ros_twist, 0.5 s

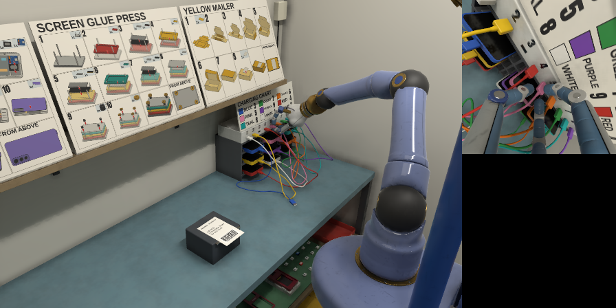R 646 -339 185, 78 1 -62, 32 -86 40, 20, tips 0 -18 147, 15 9 147, -16 10 146. Base. Camera -129 827 759, 59 -67 -45, -75 -66 0

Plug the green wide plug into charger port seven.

twist: {linear: {x: -0.023, y: 0.001, z: 0.000}, angular: {x: 0.00, y: 0.00, z: 0.00}}
gripper: {position: 0.021}
thumb: {thumb_x: 0.000, thumb_y: 0.000, thumb_z: 0.000}
index: {index_x: 0.000, index_y: 0.000, index_z: 0.000}
middle: {middle_x: 0.003, middle_y: -0.003, middle_z: 0.000}
cmd_vel: {linear: {x: 0.000, y: 0.000}, angular: {z: 0.000}}
